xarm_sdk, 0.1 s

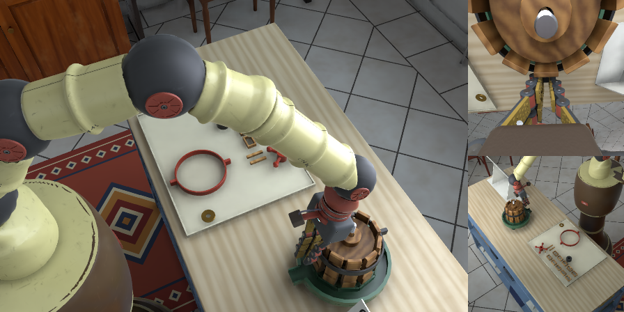R 507 -351 145, -24 7 -97, -32 -95 1, 9. Base. Camera 127 -645 1163, 34 48 -81, 78 -62 -5
arm.set_servo_cartesian([507.1, -351.4, 144.9, 179.5, 14.5, -18.8])
arm.set_gripper_position(56)
base.move(0.0, 0.0, 0.0)

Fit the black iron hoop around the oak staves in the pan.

arm.set_servo_cartesian([506.7, -350.9, 134.6, 180.1, 13.0, -18.7])
arm.set_gripper_position(2)
base.move(0.2, 0.0, 0.0)
